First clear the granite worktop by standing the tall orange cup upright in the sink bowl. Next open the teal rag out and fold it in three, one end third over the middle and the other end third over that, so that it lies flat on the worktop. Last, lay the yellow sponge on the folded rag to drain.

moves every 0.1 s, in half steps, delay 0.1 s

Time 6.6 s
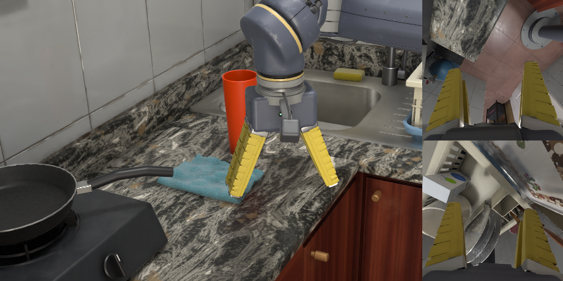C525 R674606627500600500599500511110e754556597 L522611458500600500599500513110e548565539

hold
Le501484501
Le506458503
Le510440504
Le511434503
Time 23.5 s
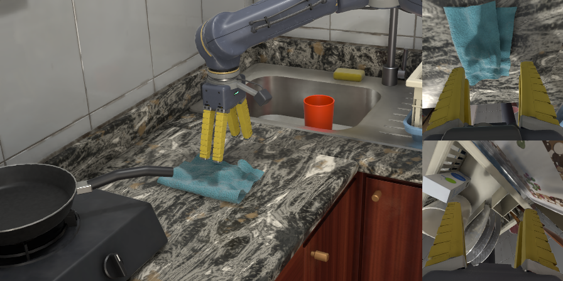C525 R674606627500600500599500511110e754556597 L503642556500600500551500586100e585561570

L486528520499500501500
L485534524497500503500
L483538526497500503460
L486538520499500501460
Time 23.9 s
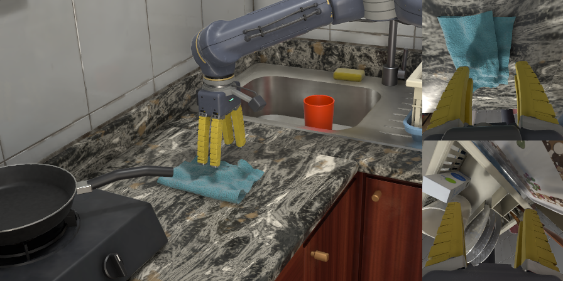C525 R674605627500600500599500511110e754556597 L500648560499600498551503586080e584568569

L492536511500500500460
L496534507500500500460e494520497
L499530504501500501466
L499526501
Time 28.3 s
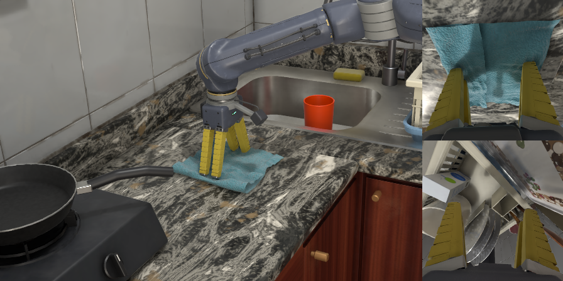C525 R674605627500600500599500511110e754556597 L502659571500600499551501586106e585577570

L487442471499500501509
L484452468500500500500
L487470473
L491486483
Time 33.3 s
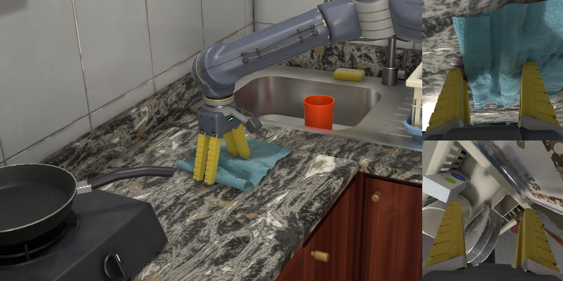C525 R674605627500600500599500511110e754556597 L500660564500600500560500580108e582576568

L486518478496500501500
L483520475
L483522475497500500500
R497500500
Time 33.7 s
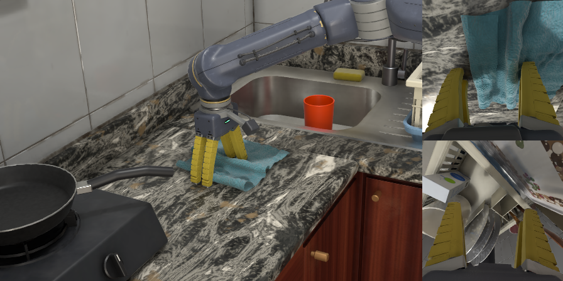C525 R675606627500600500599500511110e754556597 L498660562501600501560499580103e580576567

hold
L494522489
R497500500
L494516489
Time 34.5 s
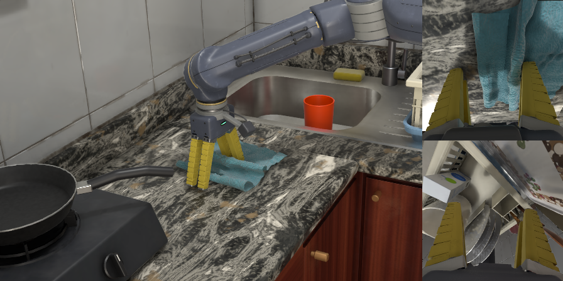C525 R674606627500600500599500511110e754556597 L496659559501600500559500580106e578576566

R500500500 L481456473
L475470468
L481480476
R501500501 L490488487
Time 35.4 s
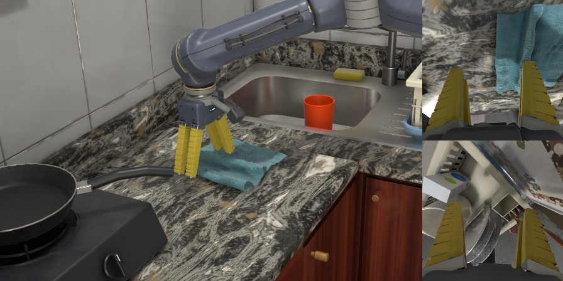C525 R674605628500600500599500511110e754555597 L491649552500600499560500580106e574569564

L514504517500504500460
L525506529499504501460e526496517
L529506536499504501500e531498519
L533508543500504500500
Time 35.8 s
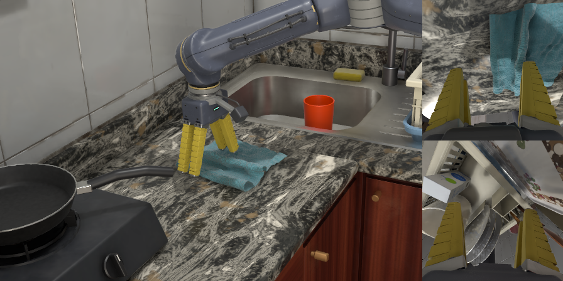C525 R674605628500600500599500511110e754555597 L493649554500600499561500579106e577569566

L533512543500506500460
L532518539501506501460
L527522532501504501460
L517526522500502500465
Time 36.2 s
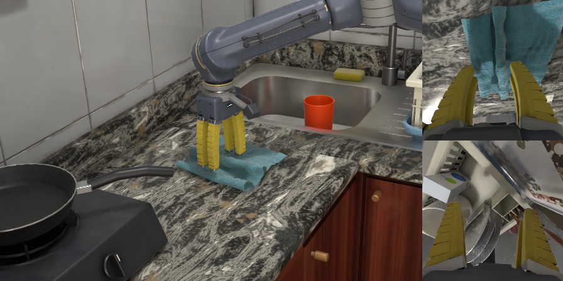C525 R674605628500600500599500511110e754555597 L500651563499600499564501577068e584570570

L509530514
L503528506
L501522501
L500514500
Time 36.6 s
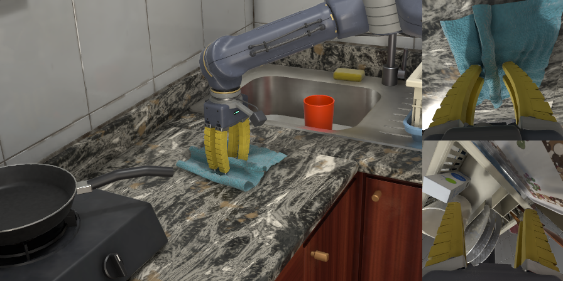C525 R674605628500600500599500511110e754555597 L503658568499600499565501576033e587575571

hold
hold
L501508499500500500540
L501508499500500500540
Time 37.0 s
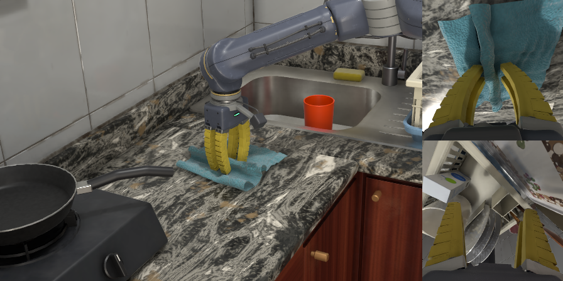C525 R674605627500600500599500511110e754555597 L503658568499600499565501576032e587576571

L500510500500500500540
L500510500500500500540
hold
L501510499
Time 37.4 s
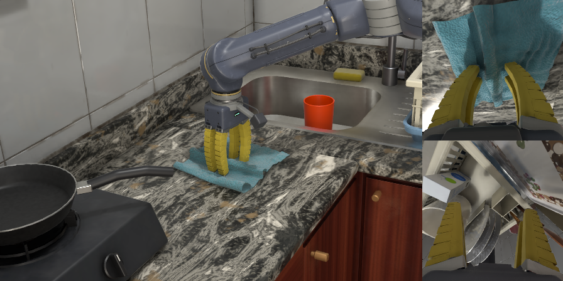C525 R674605627500600500599500511110e754555597 L503658568498600499565502576055e587576571

hold
L501510499
L500510497
L494508492500500497500
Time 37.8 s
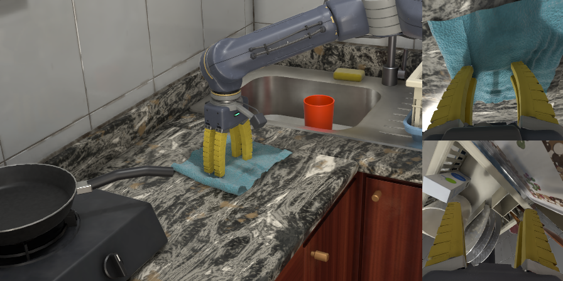C525 R674605627500600500599500511110e754555597 L503658568499600500565501576073e587576571

L488508483
L484510479
R500500500 L486510480
L488510486
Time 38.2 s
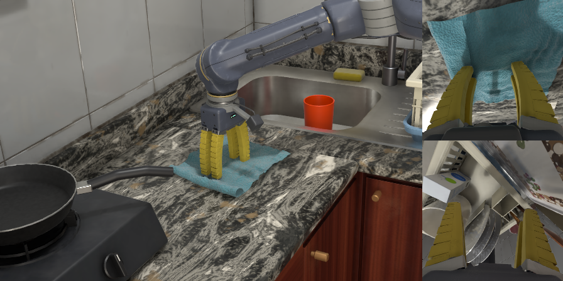C525 R674605627500600500599500511110e754555597 L501658565500600500565501576073e584575570

hold
hold
hold
L500508497
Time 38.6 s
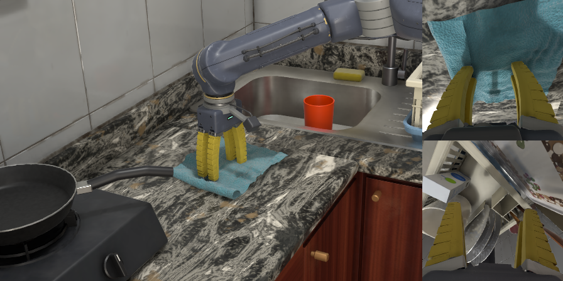C525 R674605627500600500599500511110e754555597 L500658564500600500565501576073e583576569

L500506497
L500504497
hold
L500502500
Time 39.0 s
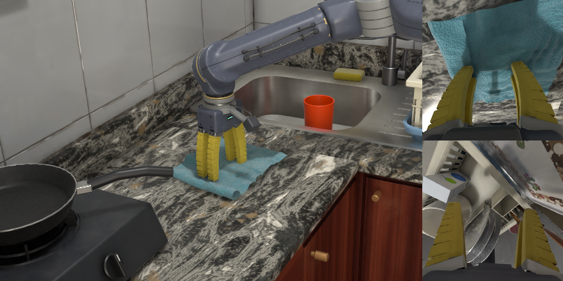C525 R674605627500600500599500511110e754555597 L500658564500600500565501576073e583575569

L500500500
L500490500
L499476499
L490464487
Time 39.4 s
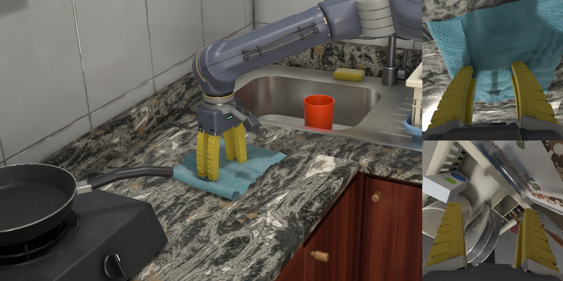C525 R674605628500600500599500511110e754555597 L500658563500600499565501576074e583575569

L480460472
R499500499 L471468461
L468478458
L473486465
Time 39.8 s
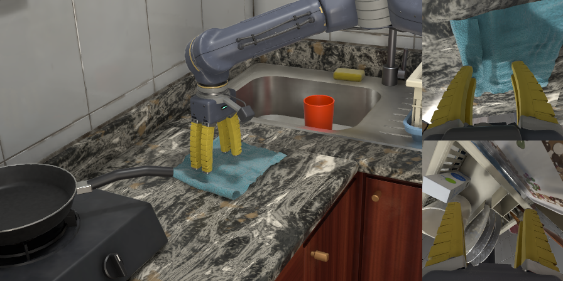C525 R674605627500600500599500511110e754555597 L496650559500600500565500576074e580570567

L480492475
L491496489
hold
hold
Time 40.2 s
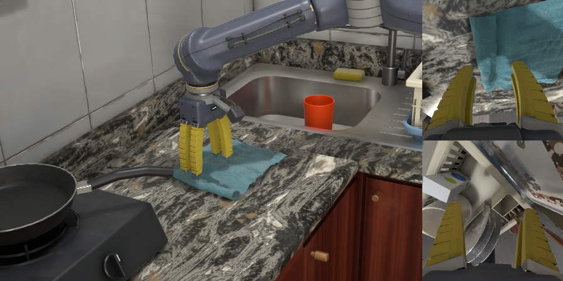C525 R674605627500600500599500511110e754555597 L492648553500600500565500576074e575568564

hold
L503506506499502501460
L506512514497504503460
L509518520497504503460e514510508
L509520517499504501500
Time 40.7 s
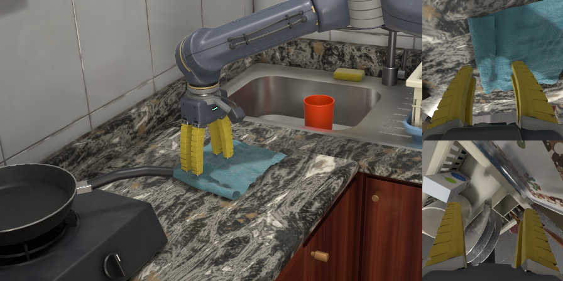C525 R674605627500600500599500511110e754555597 L493649554499600499566502575074e576570565

L507524515499504501500
L506528511499502501460
L503530508499502501460
L501526504500500500469
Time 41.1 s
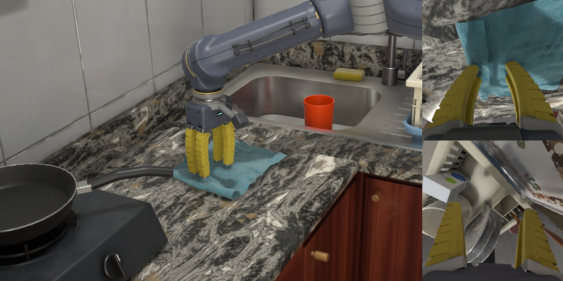C525 R674606627500600500599500511110e754555597 L494654558498600497568503573046e579573567

L503524503500500500500
L500520500
L500512500
hold
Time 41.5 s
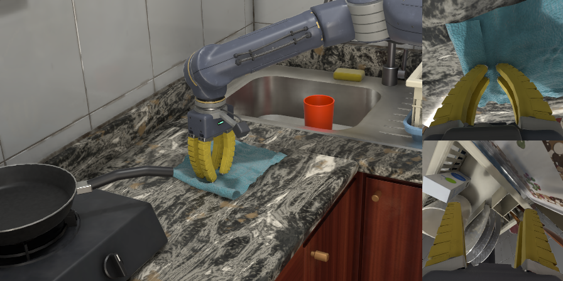C525 R674605627500600500599500511110e754555597 L495659558498600497568504573015e579577567

hold
L500510500500500500540
L500510500500500500540
L500510500500500500540
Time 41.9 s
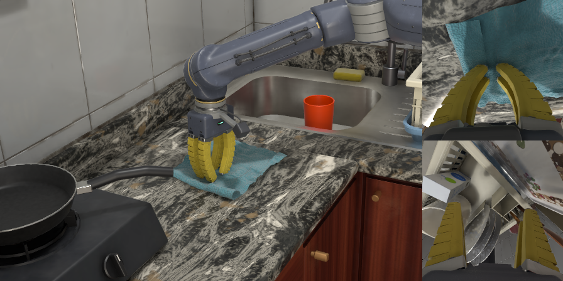C525 R674605627500600500599500511110e754555597 L494659558497600497568504573015e579577567

L500508500500500500540
L500510500500500500540
L501510501500500500540
L503512503500500500540
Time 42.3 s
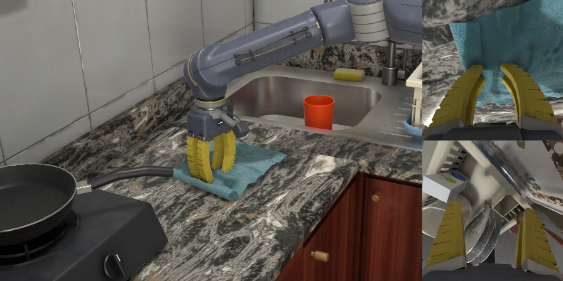C525 R674605627500600500599500511110e754555597 L494659558497600497568504573035e579577566

L503514503500500500540
L501514501500500500539
L501512501
hold
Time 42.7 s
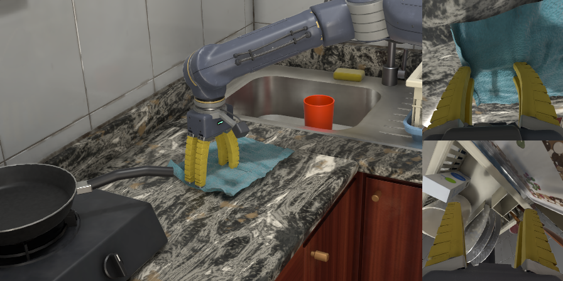C525 R674605627500600500599500511110e754555597 L494658558497600498568503573082e578576566

hold
L497508497
L491508489499498501500
L484508482
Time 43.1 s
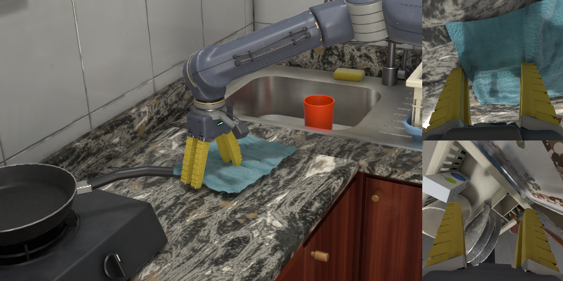C525 R674605627500600500599500511110e754555597 L494659558498600498568502573103e578577566

L481508479499500501500
L481508479499500501500
L481510479499500501500
L481510479499500501500
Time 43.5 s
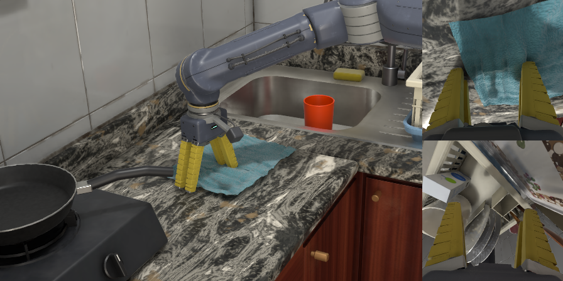C525 R674605627500600500599500511110e754555597 L492659555499600499568501573104e574577564

L481512479
L480512478499500501500
L480514478
L483516480
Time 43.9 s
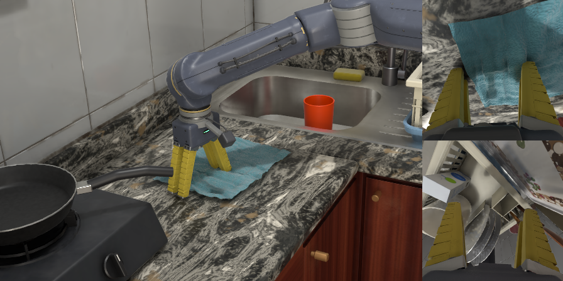C525 R674605627500600500599500511110e754555597 L488660551500600501568499573104e570577561

L487518485
hold
R499500501
hold
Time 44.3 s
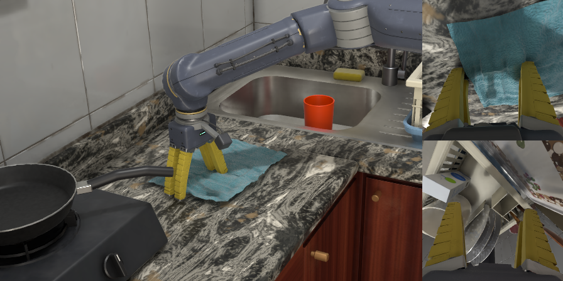C525 R674605627500600500599500511110e754555597 L486659549500600501568499574102e568577559

L494516492
L494512492
L494510492
L496506493
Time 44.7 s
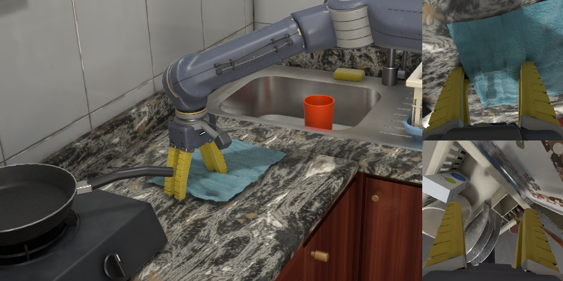C525 R674605628500600500599500511110e754555597 L486659549500600501568499574102e568577559

L499504496
L500502497
L499494499
L500478500
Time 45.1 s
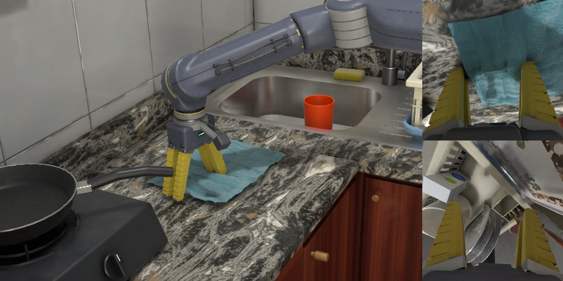C525 R674605627500600500599500511110e754555597 L485659548500600500568500574104e568577559

L506458497
L515442487
L520444483
L520458483
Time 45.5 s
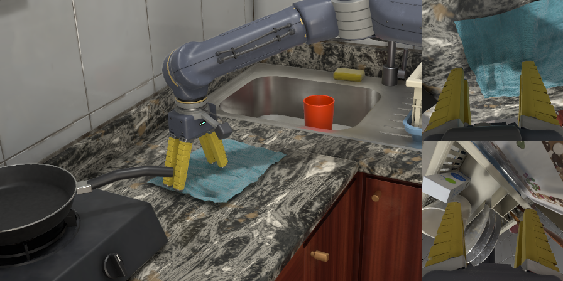C525 R674605628500600500599500511110e754555597 L487652547499600500568501573103e570572561

L514476488
hold
hold
hold
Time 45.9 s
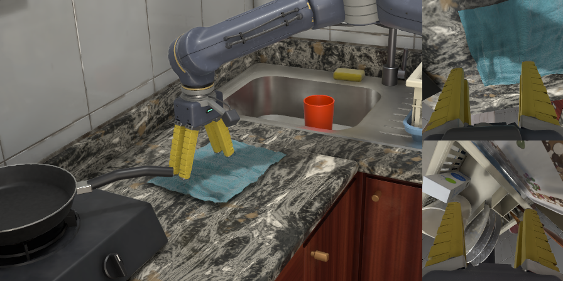C525 R674605627500600500599500511110e754555597 L490646545499600500568501573103e572566563

hold
L505506489500496500460e499494499
L511512477500494497460
L516518466500492497460
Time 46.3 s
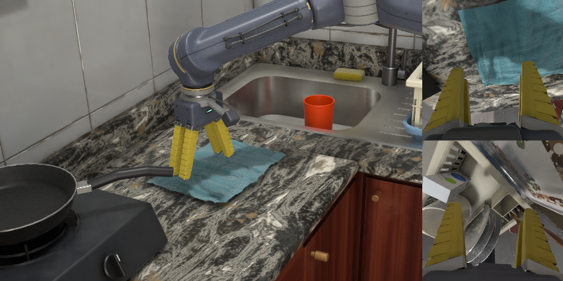C525 R674605627500600500599500511110e754555597 L490646545499600500568501574103e572566563

L518524459500490500460
L519528457500488500460
L518528462500490500460
L514530471500492500468
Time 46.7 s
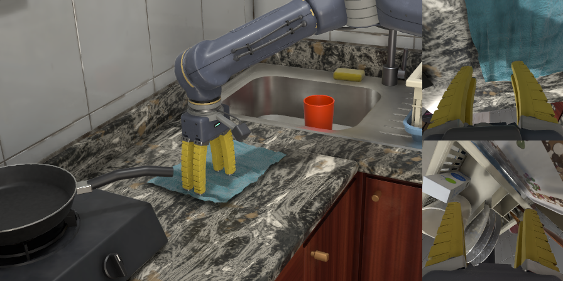C525 R674605628500600500599500511110e754555597 L494651536500600500562500579067e572568563

L510530481
L505530489499498499500
L501526496
L500516500
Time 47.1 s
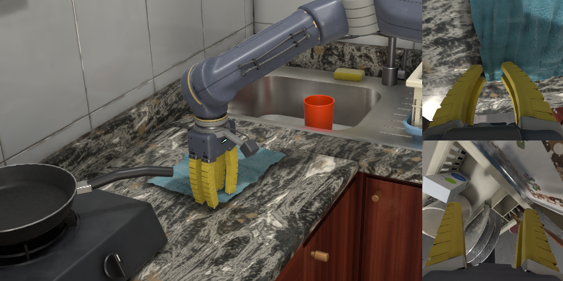C525 R674605627500600500599500511110e754555597 L496657531500600500559500581036e572572563

L500506500
L499506499500500500497
hold
hold
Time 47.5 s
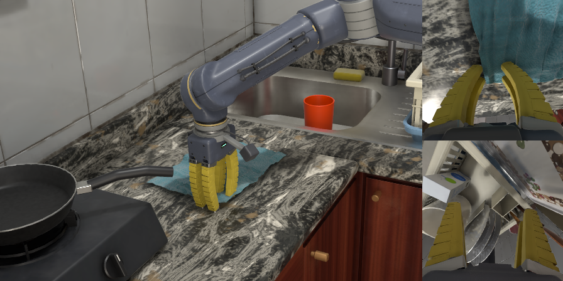C525 R674605627500600500599500511110e754555597 L496659531501600500559499581036e572573562

L500504500499500501490
hold
L500504500499500501507
hold
